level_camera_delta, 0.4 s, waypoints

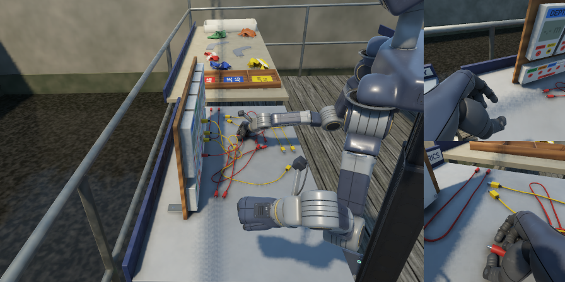R 104 808 1339, -54 84 9, 11 -4 99, 11, tips 17 28 106, 17 66 108, 6 43 73, -10 40 66, -21 39 59. L 88 565 563, 5 79 62, 99 3 -11, 15, tips 15 -26 124, 15 -68 126, 7 -43 74, -10 -40 66, -22 -39 59. Base. Camera 809, -2 53 85, 100 3 0

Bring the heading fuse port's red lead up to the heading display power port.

R518505496500500500501i500500500m500500502r500500500l500500500 L500500501500500500501t500500500i500500500m500500500r500500500l500500499 B500500500
